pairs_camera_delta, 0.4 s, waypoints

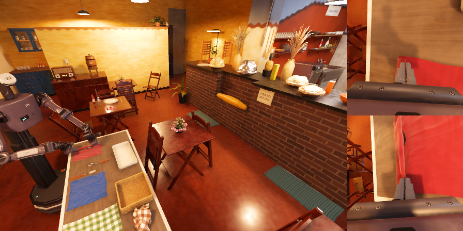R -984 345 1502, 18 40 90, 40 81 -43, 2. L -799 298 1587, 6 53 85, 42 76 -50, 2. Base. Camera 1065, -1 -87 -49

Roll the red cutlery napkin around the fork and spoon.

R: position x=+0 y=+8 z=+4 rotation rx=+0.0 ry=-0.1 rz=+0.0 grip=+1 | L: position x=+2 y=+10 z=+2 rotation rx=-1.6 ry=+0.5 rz=-0.9 grip=+1 | base forward=+0 left=+0 turn_left=+0.0
